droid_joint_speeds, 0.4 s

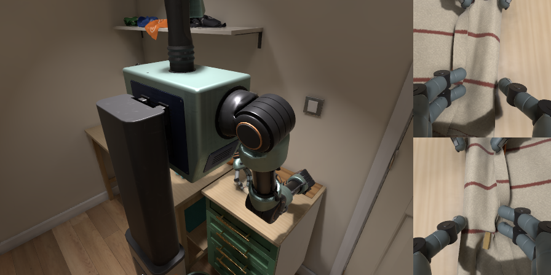R joints 12 -4 66 33 -84 4, 451 -58 27, -9 61 -79, 98 -8 -17, 39, tips 0 -29 145, 12 27 147, -12 27 147. L joints 19 -5 58 27 -89 -3, 461 71 28, -20 -52 -83, -98 8 18, 39, tips 0 29 146, 12 -27 147, -12 -28 146. Torso joints 844. Base. Camera -306 -472 816, 60 65 -48, 72 -69 -3

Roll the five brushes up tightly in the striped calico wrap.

[0.07, 0.01, -0.10, 0.02, -0.01, 0.01, 0.74, 0.000, 0.008, -0.002, 0.000, -0.008, -0.002, 0.000, -0.012, -0.003, 0.09, 0.01, -0.14, 0.02, 0.00, 0.01, 0.79, 0.000, -0.021, -0.004, 0.000, 0.017, -0.004, 0.000, 0.023, -0.004, 0.000, 0.000, 0.000, 0.000]
